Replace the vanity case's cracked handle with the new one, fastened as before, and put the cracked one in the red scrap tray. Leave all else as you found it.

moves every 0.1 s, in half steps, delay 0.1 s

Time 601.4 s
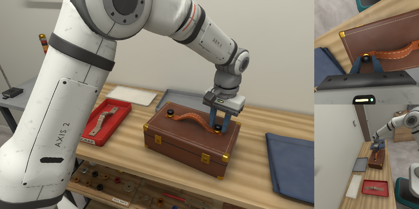C533 R547605376500600500423500564032e483504325

R500500500500416500500
R498500499500396500500
R498500499500392500500
R500500500501392503500
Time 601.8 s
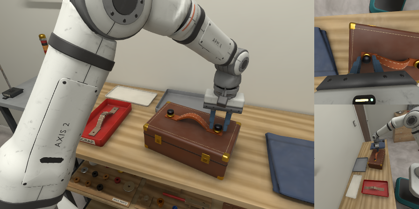C533 R547605376500600500402500520032e482504325

R500498500501390503500
R500500500499390502500
R500500500500390500500
R500500500500392500500
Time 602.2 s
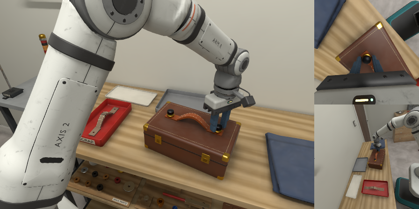C533 R547605376500600500416500446032e482504325

R501498498501392503500
R500498500499392502500
R500500500499390502500
R500500500500390500500
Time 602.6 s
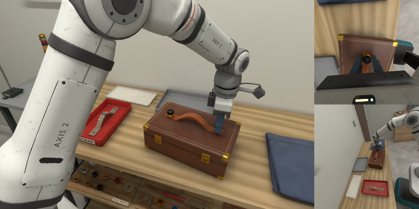C533 R547605376500600500478500402032e483504324

R500500500502390501500
R500500500501392503500
R500500500499392502500
R500500500500392500500
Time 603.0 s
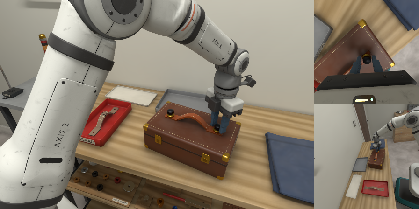C533 R547605376500600500553500415032e483504324

R498498499500390500500
R498498499499390502500
R500500500499390502500
R500500500502392501500
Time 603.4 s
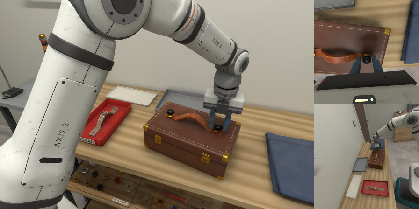C533 R547605376500600500597500477032e482504324

R500500500502398501500
R500498500500434500500
R500500500
R500500500500496500500
